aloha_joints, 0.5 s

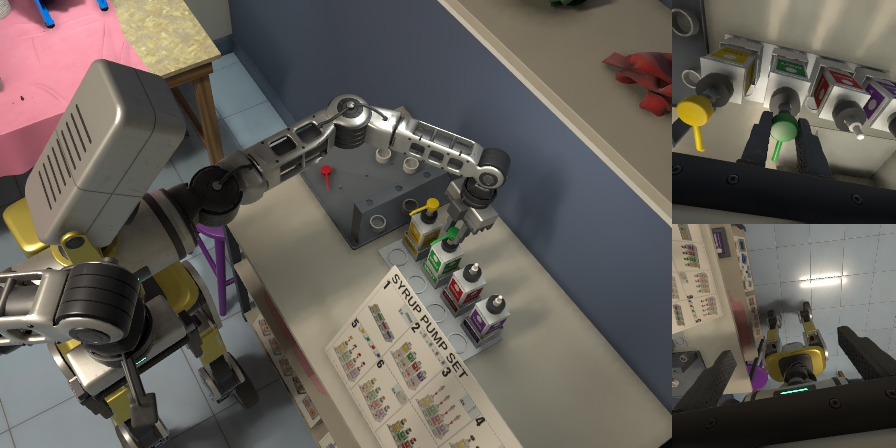R joints 161 4 -124 64 -19 107 -131, 340 -27 586, 0 0 -100, 0 -100 0, 110. L joints 71 93 -75 64 101 -93 51, 291 640 197, -2 -17 -99, 98 -18 1, 26. Torso joints 481. Base. Camera 642 -20 1302, -40 36 -84, 62 78 4
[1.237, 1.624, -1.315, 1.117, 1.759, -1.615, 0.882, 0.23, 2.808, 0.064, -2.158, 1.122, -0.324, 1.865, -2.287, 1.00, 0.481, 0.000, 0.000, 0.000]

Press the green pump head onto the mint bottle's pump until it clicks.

[1.239, 1.628, -1.308, 1.123, 1.751, -1.626, 0.886, 0.00, 2.808, 0.063, -2.158, 1.119, -0.324, 1.867, -2.287, 1.00, 0.481, 0.000, 0.000, 0.000]
